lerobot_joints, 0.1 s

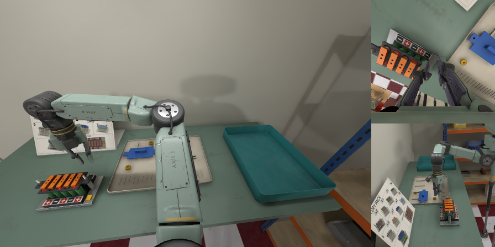R joints 5 108 -85 90 -73 94 55, 631 359 140, 1 1 -100, 51 -86 0, 21. Torso joints 615. Base. Camera 243 -10 561, 81 -10 -58, -12 -99 0
{"j1.pos": 5.5, "j2.pos": 107.5, "j3.pos": -85.0, "j4.pos": 89.8, "j5.pos": -72.8, "j6.pos": 94.5, "j7.pos": 55.2, "grip.pos": 18, "t1.pos": 615.3, "forward.pos": 0.0, "left.pos": 0.0, "turn_left.pos": 0.0}

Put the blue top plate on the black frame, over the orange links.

{"j1.pos": 11.9, "j2.pos": 105.3, "j3.pos": -83.9, "j4.pos": 91.2, "j5.pos": -74.7, "j6.pos": 95.6, "j7.pos": 34.7, "grip.pos": 18, "t1.pos": 615.4, "forward.pos": 0.0, "left.pos": 0.0, "turn_left.pos": 0.0}
